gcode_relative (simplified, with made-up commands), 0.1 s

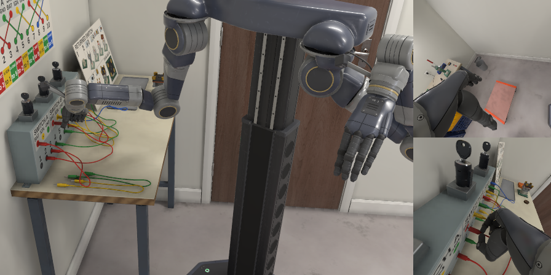R 239 -614 126, 21 -33 -92, -84 -54 0, 0, tips 17 38 106, 19 53 108, 7 45 63, -10 43 56, -22 42 51. L 264 368 406, 0 0 -100, -100 0 0, 96, tips 15 12 123, 21 -106 124, 4 -106 125, -13 -107 122, -28 -104 102. Base. Camera 1074 550 885, -72 -48 -50, -58 81 5

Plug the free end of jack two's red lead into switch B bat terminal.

T1 G91 G1 X1.9 Y-1.5 Z0.0 A0.0 B0.0 C0.0 S0.3
T2 G91 G1 X-0.4 Y0.6 Z-0.1
